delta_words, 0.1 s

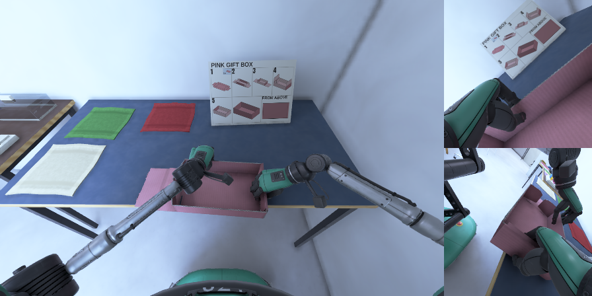R 149 555 265, -5 100 0, -100 -5 5, 4, tips 16 46 121, 21 65 124, 4 65 123, -12 65 121, -28 67 109. L -48 518 389, 4 94 34, -16 34 -93, 2, tips 15 -34 124, 22 -52 126, 5 -50 123, -13 -49 120, -27 -51 109. Base. Head 0 44. Camera 575, 0 74 67, 100 0 0

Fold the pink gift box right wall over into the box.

R left 2 up 2 away 1 tipaway 0 close 4t503522487i499487496m501494499r500497499l500499500 L right 2 up 9 near 1 tipaway 0 open 1t500501500i500498500m500498500r500497500l499497500 B500500500 E501499
